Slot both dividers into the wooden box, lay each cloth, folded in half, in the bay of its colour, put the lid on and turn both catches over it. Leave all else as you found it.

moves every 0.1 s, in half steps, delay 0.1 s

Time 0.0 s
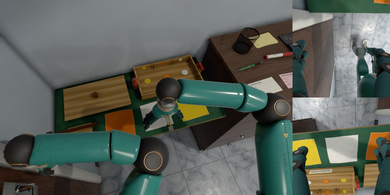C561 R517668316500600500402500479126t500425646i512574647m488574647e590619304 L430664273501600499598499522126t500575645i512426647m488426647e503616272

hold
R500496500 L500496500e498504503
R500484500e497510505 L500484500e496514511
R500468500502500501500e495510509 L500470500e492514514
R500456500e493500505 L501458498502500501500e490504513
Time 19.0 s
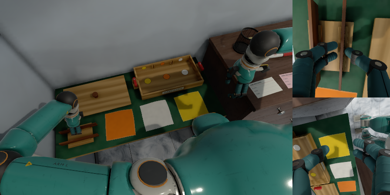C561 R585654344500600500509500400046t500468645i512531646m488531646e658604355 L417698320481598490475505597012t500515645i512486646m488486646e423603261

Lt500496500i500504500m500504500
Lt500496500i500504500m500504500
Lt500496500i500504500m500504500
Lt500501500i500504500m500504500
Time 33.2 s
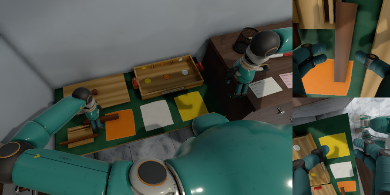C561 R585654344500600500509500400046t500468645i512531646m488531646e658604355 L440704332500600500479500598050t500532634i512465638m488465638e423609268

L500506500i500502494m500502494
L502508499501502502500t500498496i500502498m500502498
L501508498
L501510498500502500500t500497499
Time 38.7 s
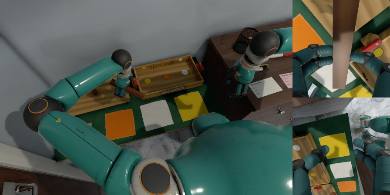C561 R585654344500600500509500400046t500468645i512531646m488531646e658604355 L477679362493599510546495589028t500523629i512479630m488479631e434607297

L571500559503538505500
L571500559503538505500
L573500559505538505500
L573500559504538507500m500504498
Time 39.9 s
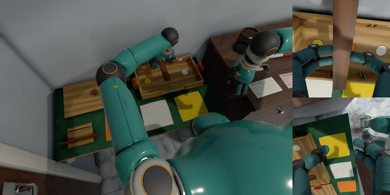C561 R585654344500600500509500400046t500468645i512531646m488531646e658603355 L521681398494597523596500528027t500524629i512479630m488479630e474612330

L507530506
L499518502
L500506500
hold
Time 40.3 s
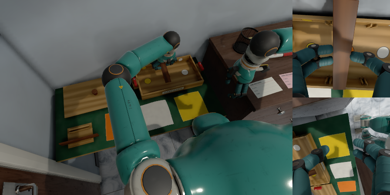C561 R585654344500600500509500400046t500468645i512531646m488531646e658603355 L523686399493597523597500526027t500524629i512479630m488479630e477616331

hold
L501520502
L505538505
L506548508501502498500
L506544510501502498500
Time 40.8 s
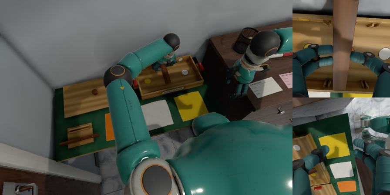C561 R585654344500600500509500400046t500468645i512531646m488531646e658604355 L523690400494597523597500526027t500524629i512479630m488479630e479618331

L503538505
L501528502
L500522500
L498520499
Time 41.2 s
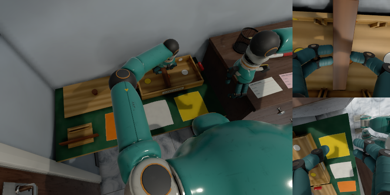C561 R585654344500600500509500400046t500468645i512531646m488531646e658603355 L524698401495597523597499525027t500524629i512479630m488479630e481623331

hold
hold
L502498501
hold
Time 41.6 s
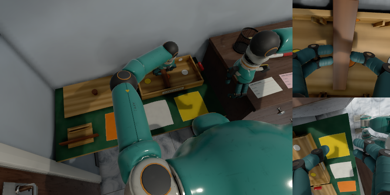C561 R585654344500600500509500400046t500468645i512531646m488531646e658603355 L524701401495597523597499525027t500524629i512479630m488479630e482624331

Lt500498499m500502499
L500500500t500499500i500501500m500501500
Lt500501500i500499500m500499500
Lt500502500i500498500m500498500
Lt500503500i500496500m500496500
Lt500504500i500496500m500496500
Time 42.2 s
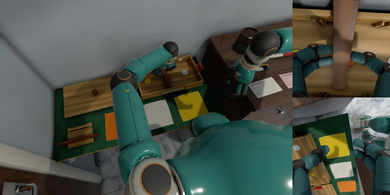C561 R585654344500600500509500400046t500468645i512531646m488531646e658603355 L524701401495597523597499525030t500525630i512478630m488478630e482624331

Lt500503500i500496500
Lt500501500m500498500
hold
Lm500499500
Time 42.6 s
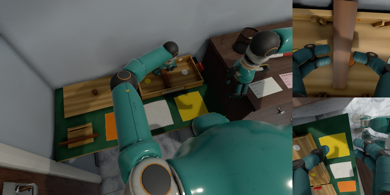C561 R585654344500600500509500400046t500468645i512531646m488531646e658603355 L524701401495597523597499525037t500528630i512473630m488474630e482624331

L500502500501500498500
L501506496502502494500
L501512490503504488500
L500514485504504485500
L502514484505504483500
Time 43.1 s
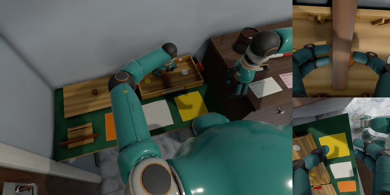C561 R585654344500600500509500400046t500468645i512531646m488531646e658603355 L524702400501597525597493523038t500528630i512473630m488473630e477626329

L510510492503502488500
L518506501500502494500
L526502505
L523500506500500500500
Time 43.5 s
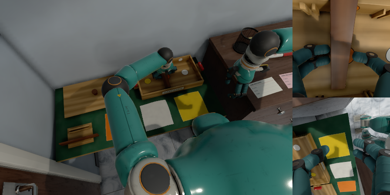C561 R585654344500600500509500400046t500468645i512531646m488531646e658603355 L527704399509596526597486521038t500528630i512473630m488473630e476628328

L515500504
hold
hold
hold
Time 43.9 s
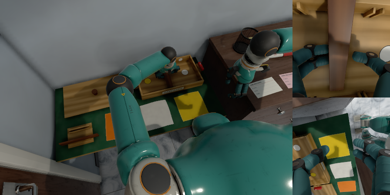C561 R585654344500600500509500400046t500468645i512531646m488531646e658603355 L530704399508596526597486522038t500528630i512473630m488473630e478628329

L497494497505498505500t500495500i500505500m500505500
L495490496508496510500
L495488496509496511500t500495500i500505500m500505500
L495490496507496512500i500505500m500505500
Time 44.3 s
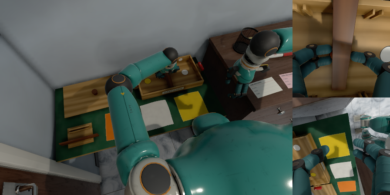C561 R585654344500600500509500400046t500468645i512531646m488531646e658603355 L529703399502595531597490523029t500524630i512477631m488477631e477626329

L497488497507498512500t500503500i500501500m500501500
L501488496509498513500t500499498i500502499m500502499e504480507
L499490496509496513500t500495497i500504498m500504498
L501490498507496512500t500491496i500506497m500506497
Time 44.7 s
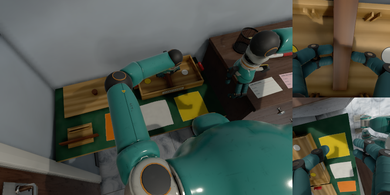C561 R585654344500600500509500400046t500468645i512531646m488531646e658604355 L528701398494593536597497524029t500525629i512479630m488479630e478624330

L502488499507498512500
L502492499507498512500t500492497i500507497m500508497
L504494499
L504494499501500502500t500492497
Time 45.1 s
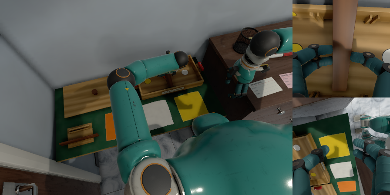C561 R585654344500600500509500400046t500468645i512531646m488531646e658604355 L528698398485590540596504526026t500523629i512480630m488480630e481621331

Li500507498
L502498501
L502500501
hold
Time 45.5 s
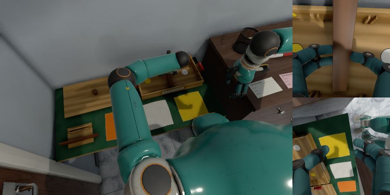C561 R585654344500600500509500400046t500468645i512531646m488531646e658604355 L529698398485590541596504526026t500523629i512480630m488480630e481621332

hold
hold
L497506503495500495500
L492512508491500489500
L491512510489502489500
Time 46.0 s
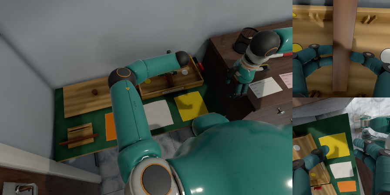C561 R585654344500600500509500400046t500468645i512531646m488531646e658604355 L529698398486591539596503526026t500523629i512480630m488480630e481621331

L494512509491502489500
L496512505
L497512503
L500508500
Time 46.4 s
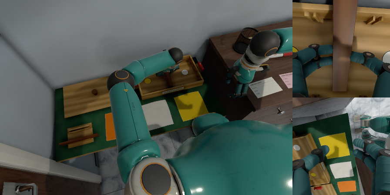C561 R585654344500600500509500400046t500468645i512531646m488531646e658604355 L527701400493594533597498526026t500523629i512480630m488480630e480624331

hold
hold
hold
Lt500496499i500504499m500504499
Lt500501500i500501500m500501500
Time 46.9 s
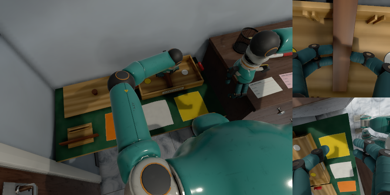C561 R585654344500600500509500400046t500468645i512531646m488531646e658604355 L527702400493594534597498525026t500523629i512480630m488480630e480624331

Lt500502500i500499500m500499500
Lt500502500i500497500m500497500
Lt500503500i500496500m500496500
Lt500504500i500496499m500496499
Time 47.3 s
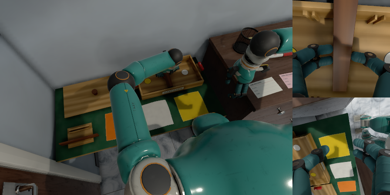C561 R585654344500600500509500400046t500468645i512531646m488531646e658604355 L527702400493594534597498525031t500525629i512478631m488478631e480624331

Lt500502500i500496500m500497500
Li500497500m500498500
hold
Lm500499500
L499502504497500497500
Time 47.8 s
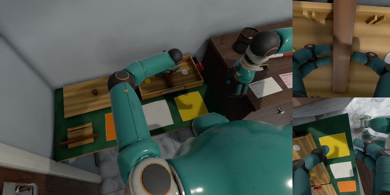C561 R585654344500600500509500400046t500468645i512531646m488531646e658604355 L527702400493594534597498525037t500528629i512473631m488474630e480624331

L496504507494502492500
L495506511493504488500
L492508514494506484500
L496508515494506484500
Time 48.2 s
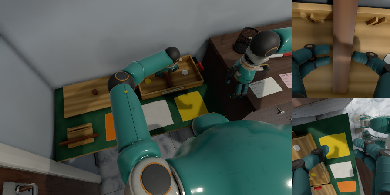C561 R585654344500600500509500400046t500468645i512531646m488531646e658604355 L527703402500595530597493524037t500528629i512473631m488474630e479626330

L501506511495504488500
L512502508496502493500
L519502507
L521500506
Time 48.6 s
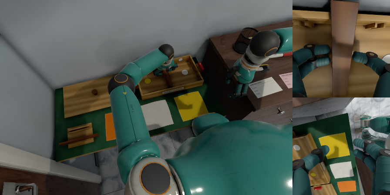C561 R585654344500600500509500400046t500468645i512531646m488531646e658604355 L528704404508596526597486521037t500528629i512473631m488474630e480628330

L519496505
L512494503
L506496502
hold
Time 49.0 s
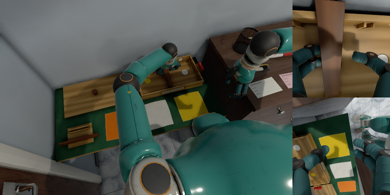C561 R585654344500600500509500400046t500468645i512531646m488531646e658604355 L531704405508596526597486522037t500528629i512473631m488474630e484628331

hold
hold
L497496497505502505500t500495500i500505500m500505500
L495490495508502510500
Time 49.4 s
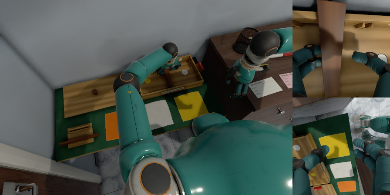C561 R585654344500600500509500400046t500468645i512531646m488531646e658604355 L532703405508596527597486521037t500528629i512473631m488474630e484628331

L495488495509500511500t500495500i500505500
L497488497509496511500i500505500m500505500
L499488498509496513500t500498500i500505500m500505500
L499488498507498512500t500498500i500505500
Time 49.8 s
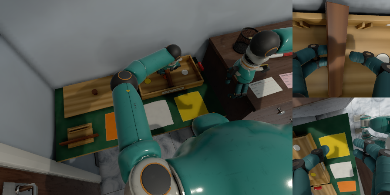C561 R585654344500600500509500400046t500468645i512531646m488531646e658604355 L531701404500594533597493522026t500522629i512479631m488480630e482625331

L501490496507498512500t500497500i500505500m500505500
L501490498509496513500t500497500i500505500m500505500
L502490499509498513500t500496500i500505500
L504492499507498512500t500496500i500505500m500505500
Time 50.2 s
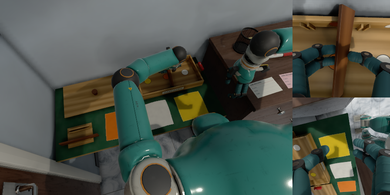C561 R585654344500600500509500400046t500468645i512531646m488531646e658604355 L530698403490592539597501523017t500519629i512485631m488485630e483622332

L505494497t500496500i500505500m500505500
L504494499t500496500i500505500
L502496501t500496500i500505500m500505500
L504498501t500496500i500505500m500505501
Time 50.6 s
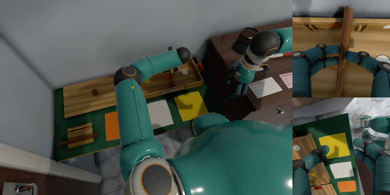C561 R585654344500600500509500400046t500468645i512531646m488531646e658604355 L531697403486590541597504524007t500515630i512491631m488490630e485621333

Lt500498500i500505500
Lt500499499i500502499m500501499
Lt500495496i500503497m500503497
Lt500491494i500505495m500505495
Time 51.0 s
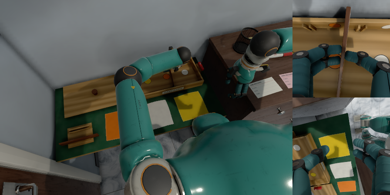C561 R585654344500600500509500400046t500468645i512531646m488531646e658604355 L531697403486590541597504524003t500514630i512494631m488493631e486621333

Lt500491494
Lt500491495i500507497m500506497
L500498500
L501486496496500499500
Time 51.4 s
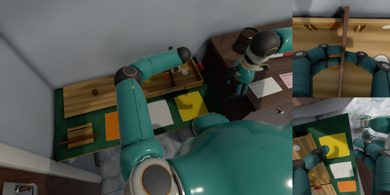C561 R585654344500600500509500400046t500468645i512531646m488531646e658604355 L531697403486590541597504524001t500512629i512494630m488493629e486621333

L504470495490498497500
L512460495484496498500
L522460496480498497500
L535472499478498496500
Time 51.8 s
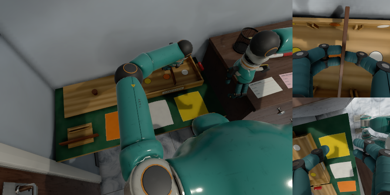C561 R585654344500600500509500400046t500468645i512531646m488531646e658604355 L533691402487594533597505525001t500512629i512494630m488494630e487618333

L541488503480498497500
L536498504485498496500
L526498503490498497500
L512500501
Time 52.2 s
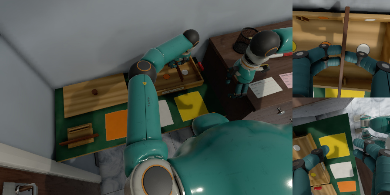C561 R585654344500600500509500400046t500468645i512531646m488531646e658604355 L541688402489597520597505525001t500512629i512494630m488494630e498617335

L504500499498500499500
hold
L500500500
R498500499
R483500493 L498506499500498500500
